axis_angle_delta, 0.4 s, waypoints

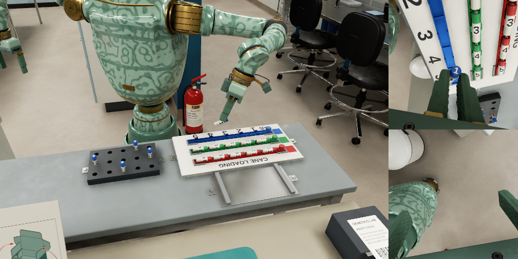R 319 -431 966, 0 0 -100, 0 -100 0, 110. L 309 465 949, 28 -27 -92, 95 23 22, 11. Base. Camera 1077 692 1457, -75 -32 -57, -39 92 0

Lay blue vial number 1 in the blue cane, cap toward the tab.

right position: 0.0 0.0 0.0; rotation: -0.99 -0.16 0.01 0.1
left position: -5.6 7.8 -2.7; rotation: -0.80 0.09 0.60 18.5; gripper: 0.0
base: 0.0 0.0 0.0
